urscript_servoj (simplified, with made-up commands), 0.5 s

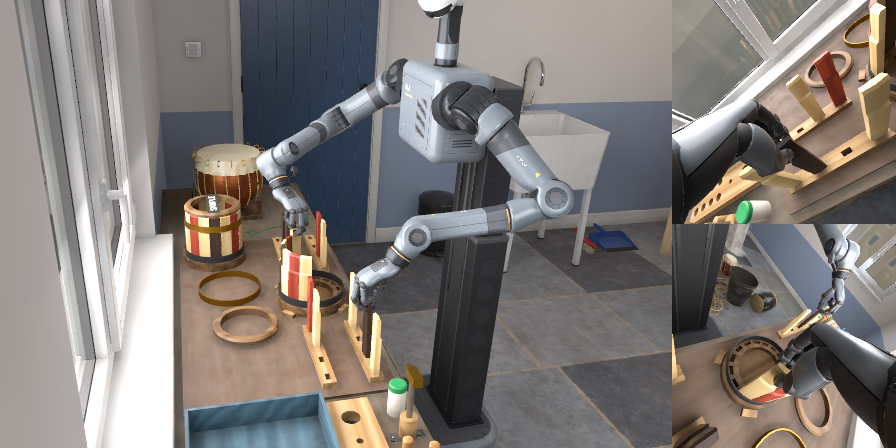R joints 35 44 -52 100 90 -72 -72, 456 -76 210, 1 3 -100, -45 89 2, 6, tips 17 35 123, 25 58 124, 6 57 125, -14 42 57. L joints -40 38 -9 127 13 -44 23, 351 340 178, 0 0 -100, -100 1 0, 6, tips 17 -37 121, 25 -60 124, 6 -59 123, -13 -40 63. Torso joints 837. Base. Camera 794 1618 980, -24 -89 -40, -97 25 3
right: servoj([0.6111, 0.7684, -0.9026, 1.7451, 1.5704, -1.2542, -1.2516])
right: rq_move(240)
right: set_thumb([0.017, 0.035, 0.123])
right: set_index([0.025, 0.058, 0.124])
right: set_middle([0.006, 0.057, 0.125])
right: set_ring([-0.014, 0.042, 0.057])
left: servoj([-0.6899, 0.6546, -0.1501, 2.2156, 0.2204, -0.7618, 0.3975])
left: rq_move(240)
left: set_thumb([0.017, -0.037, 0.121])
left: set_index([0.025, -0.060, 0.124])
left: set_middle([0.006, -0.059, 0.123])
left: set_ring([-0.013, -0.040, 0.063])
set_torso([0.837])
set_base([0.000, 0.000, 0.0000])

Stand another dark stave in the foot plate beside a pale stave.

right: servoj([0.6003, 0.7465, -0.9181, 1.7061, 1.5556, -1.2370, -1.2809])
right: rq_move(255)
right: set_thumb([0.022, 0.070, 0.105])
right: set_index([0.024, 0.040, 0.116])
right: set_middle([0.006, 0.039, 0.115])
right: set_ring([-0.013, 0.041, 0.057])
left: servoj([-0.6903, 0.6547, -0.1503, 2.2165, 0.2200, -0.7634, 0.3978])
left: rq_move(255)
left: set_thumb([0.021, -0.066, 0.107])
left: set_index([0.024, -0.043, 0.117])
left: set_middle([0.006, -0.044, 0.116])
left: set_ring([-0.013, -0.041, 0.058])
set_base([0.000, 0.000, -0.0003])
